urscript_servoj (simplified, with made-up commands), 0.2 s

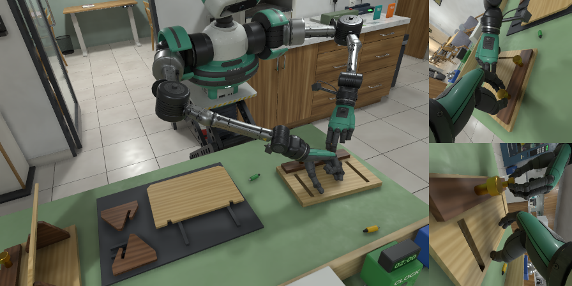R joints 92 24 -103 78 105 -21 -70, 619 57 35, 56 15 -81, -17 98 6, 66, tips 13 7 124, 23 89 125, 7 89 125, -10 41 65, -21 39 59. L joints 103 64 -107 111 90 -37 -7, 514 161 74, 4 -3 -100, -62 78 -5, 19, tips 16 -30 123, 23 -65 125, 6 -64 125, -10 -43 56, -22 -42 51. Torso joints 193. Base. Camera 1116 -506 665, -77 31 -55, 42 90 -8
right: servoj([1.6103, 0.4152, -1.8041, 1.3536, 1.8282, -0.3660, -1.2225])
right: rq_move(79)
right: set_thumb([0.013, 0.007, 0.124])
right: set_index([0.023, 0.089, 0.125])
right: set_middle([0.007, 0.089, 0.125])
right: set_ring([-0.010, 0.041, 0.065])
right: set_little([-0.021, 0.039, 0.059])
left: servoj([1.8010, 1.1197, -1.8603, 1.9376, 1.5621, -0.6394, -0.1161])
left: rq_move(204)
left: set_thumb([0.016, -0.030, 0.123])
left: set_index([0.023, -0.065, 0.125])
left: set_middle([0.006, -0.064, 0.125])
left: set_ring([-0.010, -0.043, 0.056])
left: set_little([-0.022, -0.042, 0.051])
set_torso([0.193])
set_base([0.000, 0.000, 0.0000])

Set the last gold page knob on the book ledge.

right: servoj([1.6030, 0.4080, -1.8049, 1.3399, 1.8312, -0.3729, -1.2308])
right: rq_move(75)
right: set_thumb([0.015, 0.006, 0.125])
right: set_index([0.024, 0.089, 0.125])
right: set_middle([0.007, 0.088, 0.126])
left: servoj([1.7234, 1.0637, -1.7657, 1.7788, 1.9403, -0.7692, -0.7040])
left: rq_move(244)
left: set_thumb([0.016, -0.046, 0.119])
left: set_index([0.022, -0.055, 0.122])
left: set_middle([0.006, -0.058, 0.123])
left: set_ring([-0.010, -0.043, 0.055])
left: set_little([-0.021, -0.041, 0.051])
set_base([0.000, 0.000, -0.0002])
